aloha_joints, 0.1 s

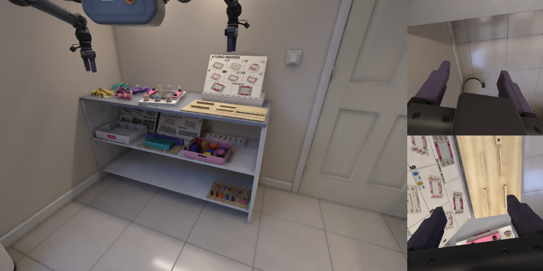R joints -13 125 -10 119 -52 18 51, 353 -483 1192, 0 0 -100, -97 26 0, 94. L joints 77 89 -100 121 -70 -12 87, 301 450 1054, 0 0 -100, -53 -85 0, 76. Torso joints 772. Base. Camera -995 -449 1239, 90 9 -44, 10 -99 1
[1.343, 1.561, -1.752, 2.109, -1.215, -0.209, 1.520, 0.81, -0.221, 2.174, -0.182, 2.083, -0.912, 0.312, 0.894, 1.00, 0.772, 0.000, 0.000, 0.000]

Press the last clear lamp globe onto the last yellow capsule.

done
